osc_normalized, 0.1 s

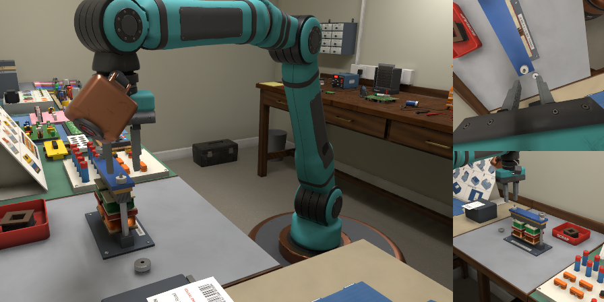R 839 64 173, 0 0 -100, -89 45 0, 32. Base. Camera 1139 605 390, -68 -67 -31, -70 71 1

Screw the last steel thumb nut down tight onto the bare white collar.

[0.016, 0.074, -0.041, -0.001, -0.002, 0.268, 0.33, 0.000, 0.000, 0.000]
